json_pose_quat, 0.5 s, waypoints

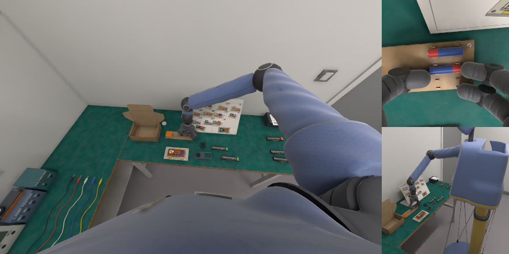R 672 -32 13, 0 1 -100, -31 -95 -1, 35, tips 0 -30 159, 15 29 160, -15 27 159. Base. Head -5 55. Camera 130 -11 934, 57 -5 -82, -9 -100 0
{"arm": {"position": [0.672, -0.032, 0.013], "rotation": [0.003, -0.987, 0.158, 0.001], "gripper": 0.035, "thumb": [0.000, -0.030, 0.159], "index": [0.015, 0.029, 0.160], "middle": [-0.015, 0.027, 0.159]}, "base": [0.000, 0.000, 0.000], "head": [-0.087, 0.960]}

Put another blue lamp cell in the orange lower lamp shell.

{"arm": {"position": [0.660, -0.027, 0.040], "rotation": [0.004, -0.958, 0.288, 0.001], "gripper": 0.020, "thumb": [0.000, -0.027, 0.158], "index": [0.015, 0.025, 0.159], "middle": [-0.015, 0.025, 0.159]}}
